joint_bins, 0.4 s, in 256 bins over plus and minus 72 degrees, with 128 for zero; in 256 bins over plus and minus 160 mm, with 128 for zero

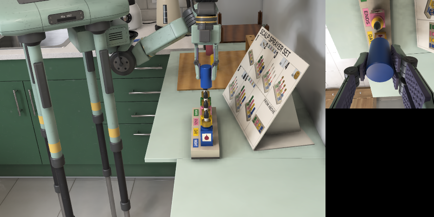R joints 33 117 70 75 -115 -104 6, 320 -537 1117, -12 -15 -98, 82 -57 -1, 34. Torso joints 603. Base. Camera -245 -1577 1585, 33 83 -44, 91 -40 -7

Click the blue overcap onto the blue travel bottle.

161 129 142 90 137 126 138 0 128 128 128 128
